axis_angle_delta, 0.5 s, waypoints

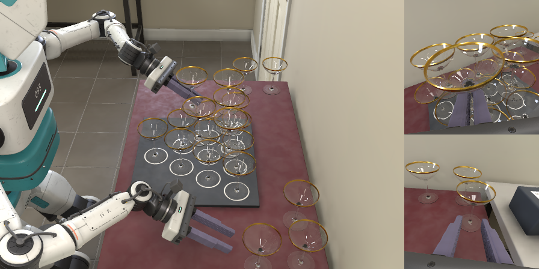R 672 -308 93, 87 -15 -47, -17 -99 1, 40. L 586 146 207, 83 -30 -47, -34 -94 0, 7. Base. Camera 619 -995 1041, -1 76 -65, 100 2 0

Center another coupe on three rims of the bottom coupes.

right position: 7.5 -1.4 -4.2; rotation: 0.69 0.03 -0.72 0.7
left position: 2.2 -1.2 -2.2; rotation: -0.01 0.00 -1.00 0.5; gripper: 0.0
base: 0.0 0.0 0.0
